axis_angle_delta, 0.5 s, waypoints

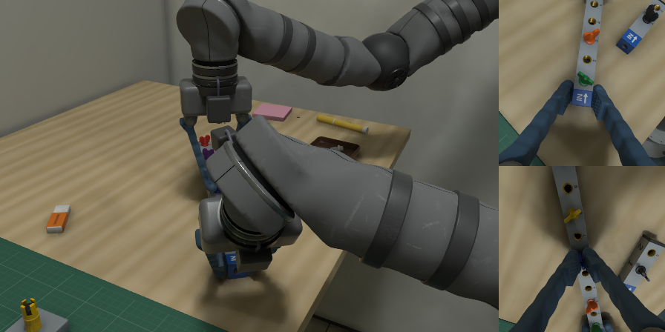R 631 -147 845, 0 0 -100, -100 -3 0, 4. L 624 24 820, 2 -58 -81, -100 -4 0, 24. Camera 686 507 1207, -14 -88 -46, -99 15 1

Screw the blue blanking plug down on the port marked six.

right position: 0.0 0.0 0.0; rotation: 0.00 0.00 -1.00 72.5; gripper: 0.0
left position: 0.0 0.0 0.0; rotation: -0.17 0.25 -0.95 0.1; gripper: 0.0
